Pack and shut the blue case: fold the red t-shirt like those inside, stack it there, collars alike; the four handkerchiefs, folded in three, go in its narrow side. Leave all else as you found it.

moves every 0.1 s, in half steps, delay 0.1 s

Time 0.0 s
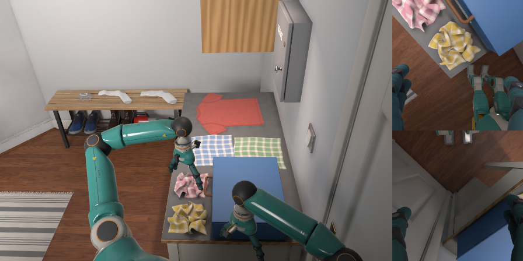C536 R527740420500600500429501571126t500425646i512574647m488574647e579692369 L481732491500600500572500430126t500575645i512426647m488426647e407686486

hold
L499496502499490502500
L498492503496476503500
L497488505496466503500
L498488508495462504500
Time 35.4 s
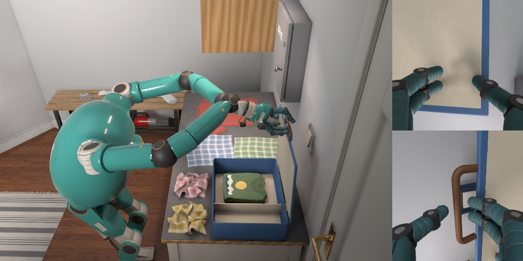C536 R576691511590542494458591503027t500479645i512523647m488523647e465688473 L574712548593533483519497598040t500529645i512472646m488472647e481699623

R490498501i500497500m500497500 L516500500505502498500
R490498501i500495499m500496499 L516500500505502498500
R490500501m500497499 L517502498507502499500
R491500500 L514500499
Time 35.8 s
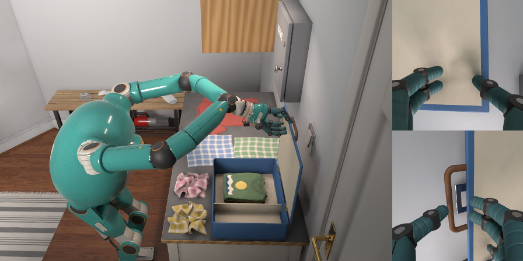C536 R574691511590542494458591503027t500479645i512523647m488522647e464687472 L577712548593533484520493598040t500529645i512472646m488472647e481699620

hold
Ri500499500
hold
hold
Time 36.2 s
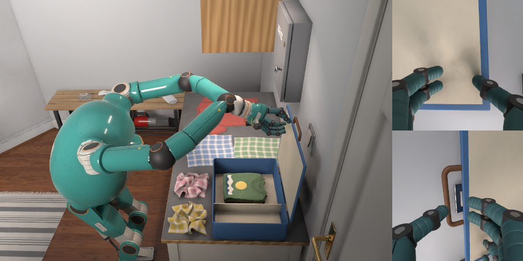C536 R573691511590542494458591503025t500479645i512520646m488521646e464687471 L579712548593533484520491598040t500529645i512472646m488472647e481699619

L504502500
L510502499
L510502499
L510502499
L512500500e498494492
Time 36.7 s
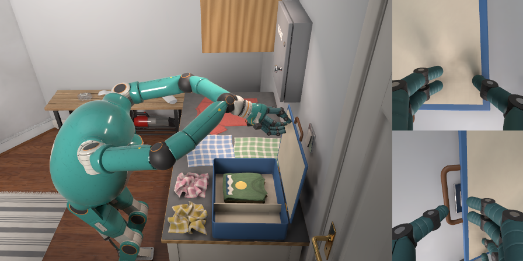C536 R573691511590542494458591503025t500479645i512520646m488521646e464687471 L581712548593533484520491598040t500529645i512472646m488472647e481700617

L512502500
hold
hold
L500500500
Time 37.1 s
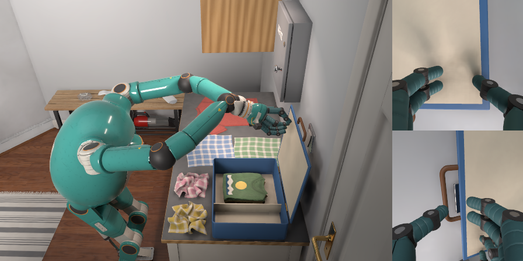C536 R573691511590542494458591503025t500479645i512520646m488521646e464687471 L583712548593533484520491598040t500529645i512472646m488472647e481699616

hold
R498502499 L497500501
R486506501504502505500 L484502505502502505500
R471510502507504508500 L472502510503502511500
R464510507509504509500 L465502510505502512500
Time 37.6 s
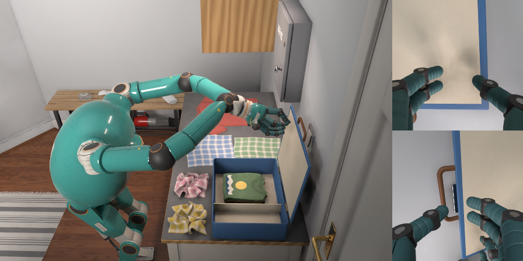C536 R571692511590544494456590505024t500479645i512520646m488521646e464687470 L581713548592536483521491597040t500529645i512472646m488472647e481699617

R463510505510504510500e490490485 L463504509505502512500
R464512503509504512500 L465504510505502512500
R466510504508504511500 L467502509503502511500
R480512503 L480508507502502508500
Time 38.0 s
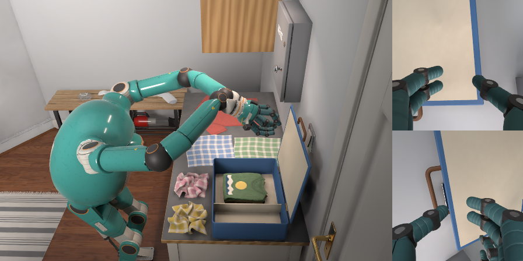C536 R563694513586551495450586512024t500479645i512520646m488521646e461686467 L573713551588544483523489597040t500529645i512472646m488472647e480695622

hold
L500498500
R500500500
R497502501503502502500t500495500i500505500m500504500 L496500503499500502500
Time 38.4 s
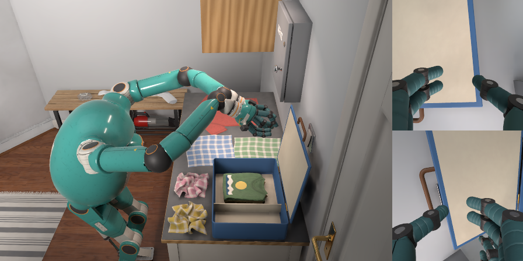C536 R561695513585553495448585513024t500479645i512520646m488521646e461686466 L571714551587546483524489596040t500529645i512472646m488472647e480695624

R481510505512508507500t500492500i500508500m500507500 L478502515502500508500
R463520509521514512500m500507500 L459506532503498515500
R454522513526518515500 L449506538504500518500
R454524513527520517500 L448508540505500519500
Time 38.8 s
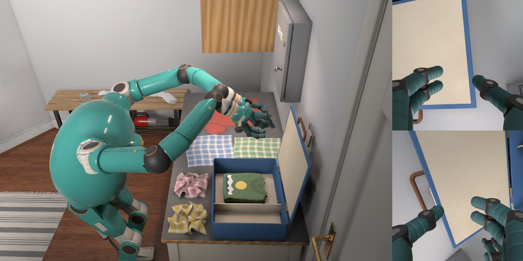C536 R556698514581558495445579526038t500472645i512527646m488527647e460686465 L565714556584552484524490596040t500529645i512472646m488472647e479694629

R455524511525520516500 L449508538505500519500
R456526510525520516500 L449508538505500519500
R455524511525522516500 L449508538505500519500
R455524511525522516500e497496498 L451506539505498519500e496494520
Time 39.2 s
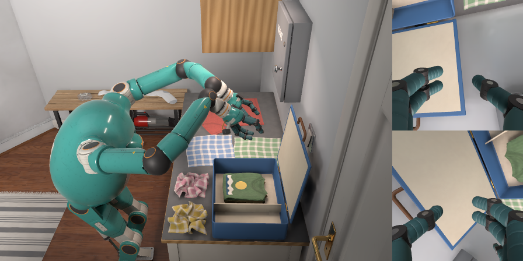C536 R546703517573568495443565549040t500471645i512528646m488528647e460687464 L554716564576564486526490596040t500529645i512472646m488472647e477691638

R456524512523522517500e497494498 L451506539505498519500e485480531
R455526511523524517500 L448508540507500520500e483484534
R454518513522524514500 L448498540505500519500e483482534
R455530511520524518500 L448514540504500521500
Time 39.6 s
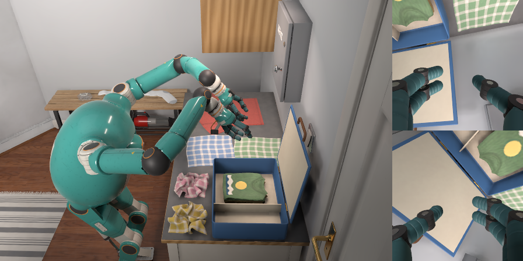C536 R535708520564576496447549569040t500471645i512528646m488528647e459686463 L542717572567574489527489596040t500529645i512472646m488472647e474688645

R456524512520526518500 L452506537505500519500
R455526511520526518500 L452508537505500519500
R454524513519526515500 L449506538505500519500
R455524511518528517500 L449508538505498519500
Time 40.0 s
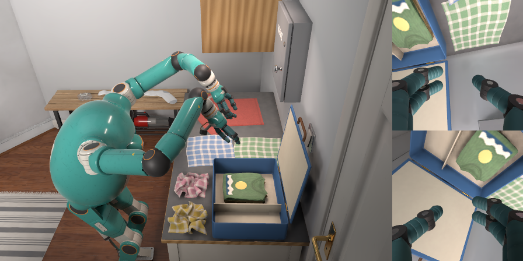C536 R526714522554584497457531584040t500471645i512528646m488528647e459687462 L532719581556583492529490595040t500529645i512472646m488472647e470687652

R455526511518528517500 L449508538505498519500
R456526512516528516500 L451508539505500519500
R456524512514528517500 L451508539504500521500
R459522512512526516500 L453508536505500519500
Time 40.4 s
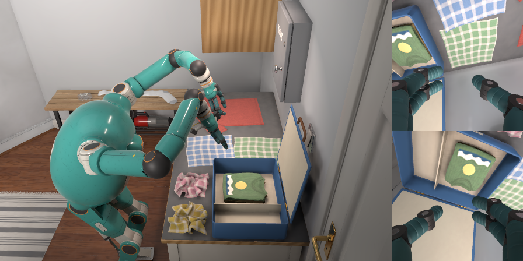C536 R516719525543590497473516595040t500471645i512528646m488528647e460689462 L520721589544590496530490595040t500529645i512472646m488472647e467687659

R473514508508518511500 L471506523505500512500
L492502507
R500502500 L500500500
hold
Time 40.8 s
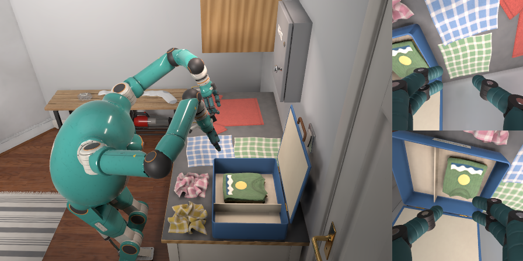C536 R511722526537593497483510598040t500471645i512528646m488528647e460689463 L515722593538593498530490595040t500529645i512472646m488472647e465687662

hold
hold
B501501501
B503503506
B506508512
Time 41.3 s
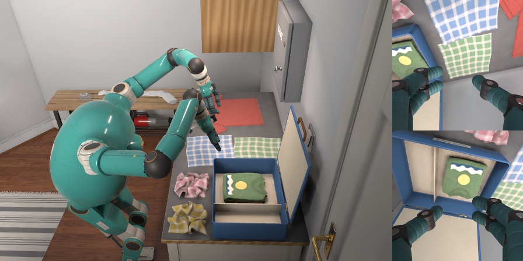C536 R511722526537593497482510598040t500471645i512528646m488528647e461689463 L515722594538593498530490595040t500529645i512472646m488472647e465686662

B509512519
B513517525
B516521531
B519524536
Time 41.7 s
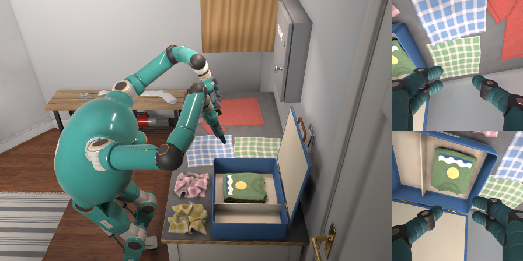C536 R518722540538593500476510597040t500471645i512528646m488528647e470689472 L517722608538593500524490597040t500529645i512472646m488472647e463686671

B521527542
B523531546
B524534550
B525535553
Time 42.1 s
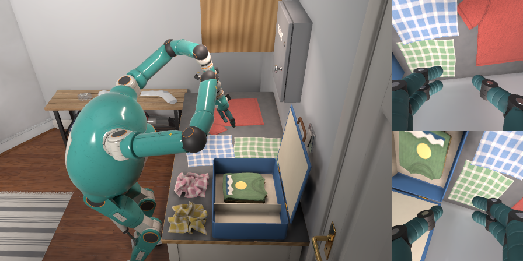C536 R529722570537593504464510593040t500471645i512528646m488528647e489689495 L521722637537593505511490599040t500529645i512472646m488472647e459686692

B527537556
B528538558
B529540559
B529541560
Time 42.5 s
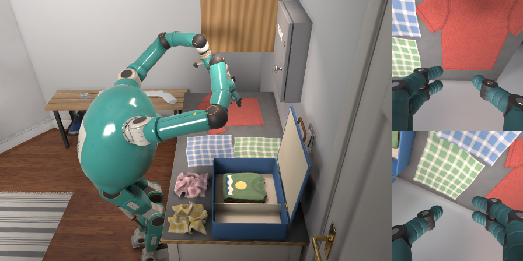C536 R538722611536593511449510585040t500471645i512528646m488528647e511689529 L518722675536593511494490599040t500529645i512472646m488472647e448686718

B529540560
B529539559
B528539558
B527537555
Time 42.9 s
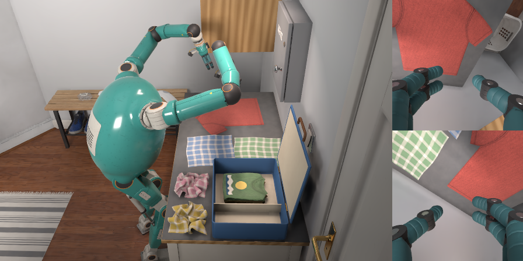C536 R540722655533593517434510575040t500471645i512528646m488528647e528689570 L508722715533593518477490597040t500529645i512472646m488472647e432686745

B526535552
B524532549
B522530545
B520527540
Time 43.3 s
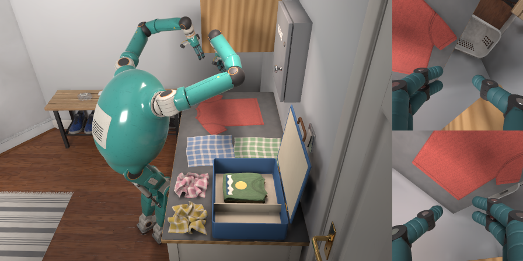C536 R535722694530593521424510564040t500471645i512528646m488528647e536689608 L495722748530593522462490592040t500529645i512472646m488472647e414686766

B517523534
B514519529
B512515524
B509511517
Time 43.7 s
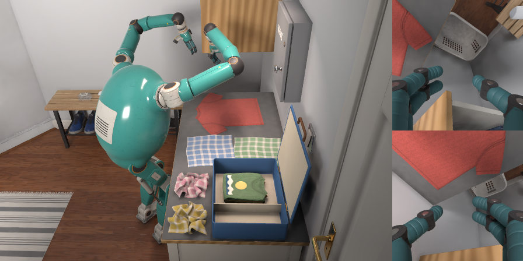C536 R528722717528593524418510556040t500471645i512528646m488528647e538689635 L483722768528593525453490588040t500529645i512472646m488472647e400687778

B505506511
B502502504
hold
hold
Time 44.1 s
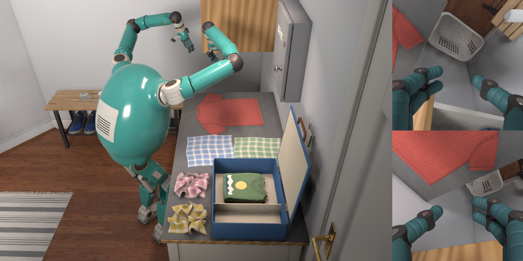C536 R526722723528593525416510554040t500471645i512528646m488528647e538689643 L480722772527593526451490587040t500529645i512472646m488472647e395687782

hold
hold
hold
hold
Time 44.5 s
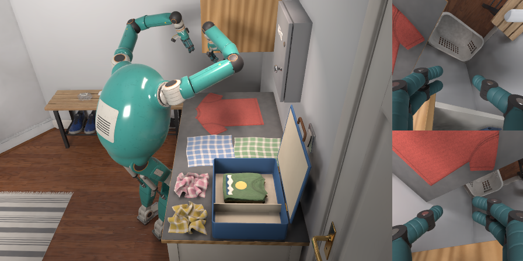C536 R526722723528593525416510554040t500471645i512528646m488528647e538689643 L480722772527593526451490587040t500529645i512472646m488472647e395686782

R522522501500512504500t500501500 L508518482498506503500t500499500m500501500
R545542505501524510500t500504499i500497499m500497499 L514538462498512508500i500501500
R556552506502528513500t500501500i500499500m500499500 L518548455497516510500
R556550506502528513500 L518546455497516510500
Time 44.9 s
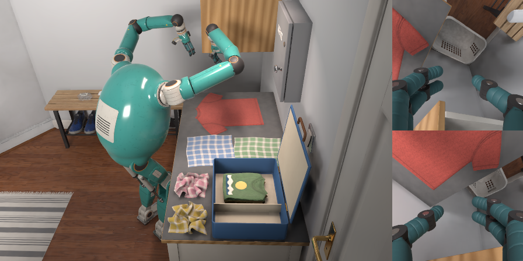C536 R532728724526594523422506563037t500473645i512527646m488527646e539692643 L482727767525594524456489589039t500528645i512472646m488472647e398688782

R553550507500528512500 L515546456495516509500
R553550507499530511500 L516546454495516509500
R552552506499528511500 L518546455496516507500
R554552505500528509500 L518546455496516507500
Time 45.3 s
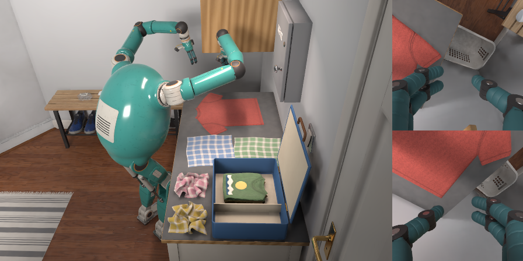C536 R544739725522596517437500578038t500472645i512527646m488527646e541698643 L485737757521596518468489594038t500528645i512473646m488473647e406691781

R554550505500530509500 L517546457496516507500
R552550506500530509500 L518546460496514507500
R545552509501526507500 L528552474495512509500
R540554511500522504500e498520512 L541556493495510509500
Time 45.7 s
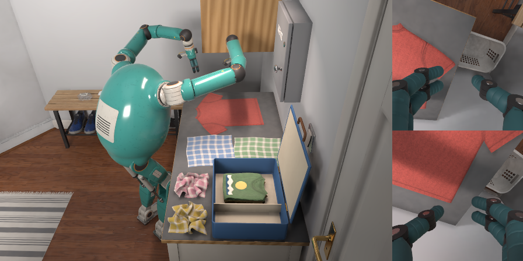C536 R555750726518598512456497590038t500472645i512527646m488527646e542704645 L489748748518598513479491597038t500528645i512473646m488473647e413696780

R535554510500520504500 L545556502496508507500
R534554512500520504500 L544558504496508507500
R533554511499520502500 L545556502495510504500
R535552510499520502500 L545556502494510506500
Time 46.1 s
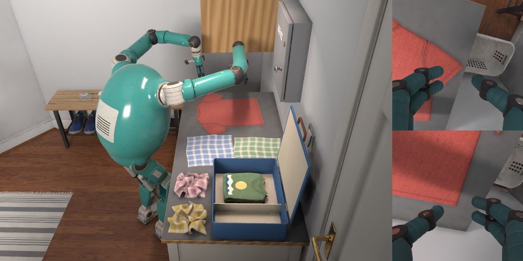C536 R563762728516598509470496595038t500472645i512527646m488527646e541709649 L498760748513599509486493599038t500528645i512473646m488473647e423703777

R535554510499520502500 L545556502496508507500
R535554510499520502500 L546558500497508505500
R535554510499520502500 L545556502497508505500
R535552510499520502500 L545556502496508507500
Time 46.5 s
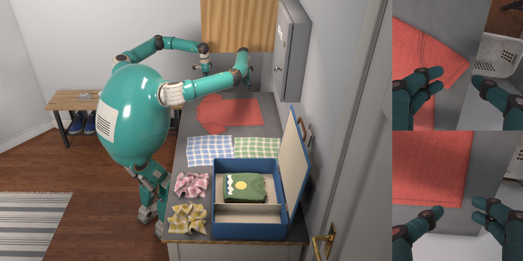C536 R570773730515599506485497599038t500472645i512527646m488527646e539715655 L508772748508600505493495600038t500528645i512473646m488473647e432710772

R534554512499520502500 L545556502494510506500
R533550511499518502500 L541552500495508504500
R519532506499512502500 L525534500499504502500
L509512500
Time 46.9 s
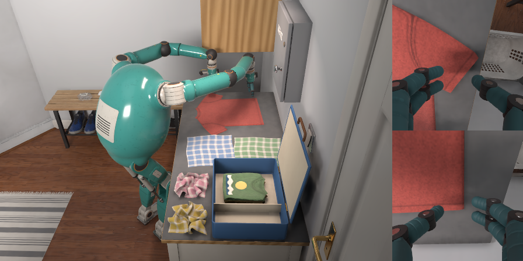C536 R577784732514599502499498600038t500472645i512527646m488527646e533722665 L517784748503600501499499600038t500528645i512473646m488473647e441718764

R500498500
hold
R502502501 L500502500
R502512501 L500512500
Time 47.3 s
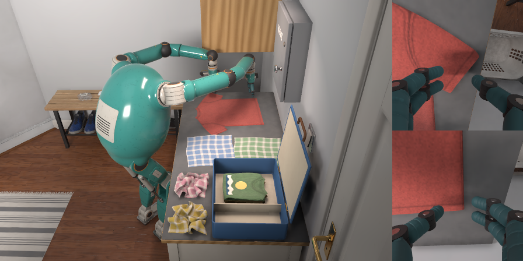C536 R577784732514599502500498600038t500472645i512527646m488527646e532722667 L517785748504600502499498600038t500528645i512473646m488473647e442719763

R500524500 L500524500
R498530499 L500530500
R500530500 L500528500
R500522500 L500522500
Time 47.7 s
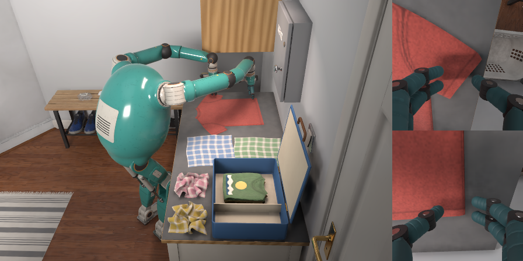C536 R577789732514599502500498600038t500472645i512527646m488527646e532724667 L517790748504600502499498600038t500528645i512473646m488473647e442721763

R500514500 L502516501
R500510500 L500512500
R500510500 L500510500
R500506500 L500506500
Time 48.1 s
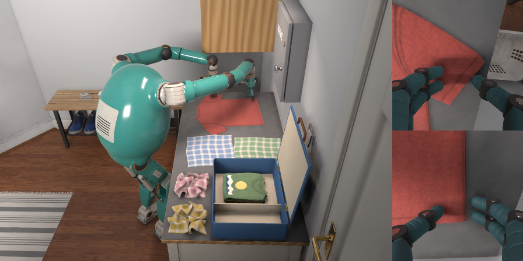C536 R577793732514599502500498600038t500472645i512527646m488527646e531726668 L517793748504600502499498600038t500528645i512473646m488473647e442723763

hold
R500502500
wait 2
R500504500 L500502500
R500506500 L500504500
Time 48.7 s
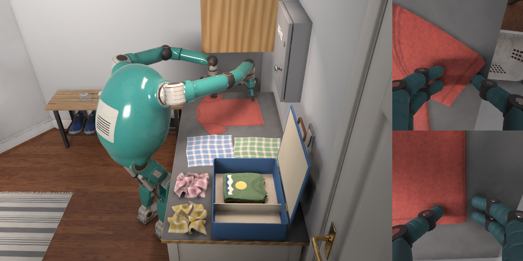C536 R577793732514599502500498600038t500472645i512527646m488527646e531727668 L517793748504600502499498600038t500528645i512473646m488473647e442724763

R500508500 L500506500
L500506500
hold
Rt500499501
R499508502
Li500499501
Rt500503500i500496500m500496500 Lt500496500i500503501m500505500
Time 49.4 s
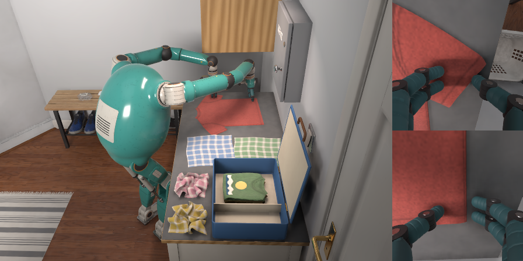C536 R577793732514599502500498600037t500472645i512527646m488527646e530727668 L517794748504600502499498600038t500528645i512474646m488473647e442724762

Rt500504500m500495500 Lt500495500i500504501
R500508500t500505500i500495500 Lt500495500i500504500m500505500
Ri500496500m500495500 Lt500495500i500505500m500506500
Rt500505500i500495500m500495500 Lt500495500i500505500m500506500
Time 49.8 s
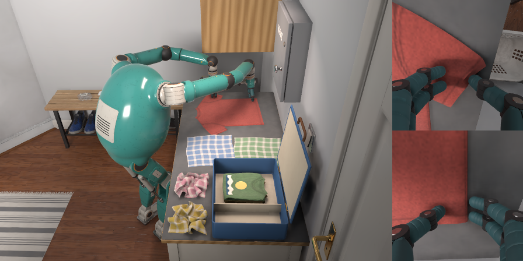C536 R577793732514599502500498600031t500475645i512523646m488523646e530727668 L517794747504600501499499600030t500523645i512476647m488478647e442724762

Rt500499500i500495500m500495500 Lt500495500i500505500m500506500
Rt500499500i500495500m500495500 Lt500495500i500505500m500506500
Ri500495500m500495500 Lt500495500i500506500m500506500
Ri500495500m500495500 Lt500495500m500506500
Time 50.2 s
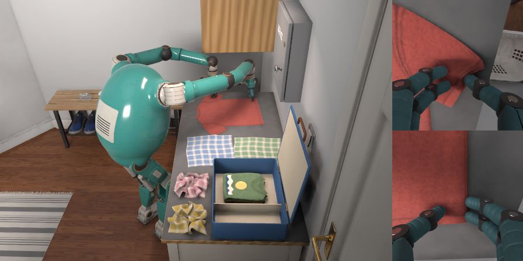C536 R577793732514599502500498600027t500474645i512519647m488517646e531727668 L517794747504600501499499600019t500517645i512478647m488484647e442724762

Ri500495500m500495500 Lt500495500i500501500m500506500
Ri500495500m500495500 Lt500495500m500506499
Ri500494500m500495500 Lt500495500m500506499
Ri500494500m500495500 Lt500495500m500506500
